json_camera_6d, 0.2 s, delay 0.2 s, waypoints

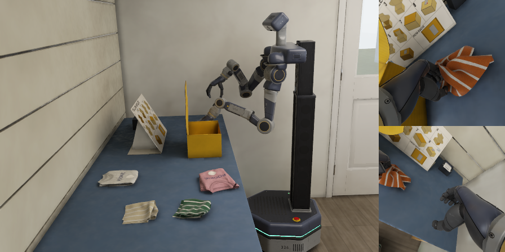R 178 -206 2503, -1 96 29, -100 0 -1, 60, tips 15 9 124, 21 84 125, 4 84 125, -13 85 122, -28 86 110. L 82 58 2292, 2 96 28, 100 -2 1, 21, tips 16 -32 123, 21 -67 125, 4 -70 124, -12 -68 121, -28 -70 109. Base. Camera 728, -4 -96 -29
{"right": {"position": [0.178, -0.206, 2.503], "rotation": [0.006, 0.287, -0.958, -1.000, -0.004, -0.008], "gripper": 0.060, "thumb": [0.015, 0.009, 0.124], "index": [0.021, 0.084, 0.125], "middle": [0.004, 0.084, 0.125], "ring": [-0.013, 0.085, 0.122], "little": [-0.028, 0.086, 0.110]}, "left": {"position": [0.082, 0.058, 2.292], "rotation": [-0.012, -0.282, 0.959, 1.000, -0.021, 0.006], "gripper": 0.021, "thumb": [0.016, -0.032, 0.123], "index": [0.021, -0.067, 0.125], "middle": [0.004, -0.070, 0.124], "ring": [-0.012, -0.068, 0.121], "little": [-0.028, -0.070, 0.109]}, "base": [0.000, 0.000, 0.000]}

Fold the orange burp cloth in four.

{"right": {"position": [0.178, -0.205, 2.502], "rotation": [0.011, 0.288, -0.958, -1.000, -0.002, -0.012], "gripper": 0.060, "thumb": [0.015, 0.009, 0.124], "index": [0.021, 0.084, 0.125], "middle": [0.004, 0.084, 0.125], "ring": [-0.013, 0.084, 0.122], "little": [-0.028, 0.086, 0.110]}, "left": {"position": [0.079, 0.060, 2.293], "rotation": [-0.021, -0.284, 0.959, 1.000, -0.017, 0.016], "gripper": 0.010, "thumb": [0.016, -0.038, 0.121], "index": [0.021, -0.061, 0.124], "middle": [0.004, -0.064, 0.124], "ring": [-0.012, -0.063, 0.121], "little": [-0.028, -0.064, 0.109]}, "base": [0.000, -0.001, 0.000]}
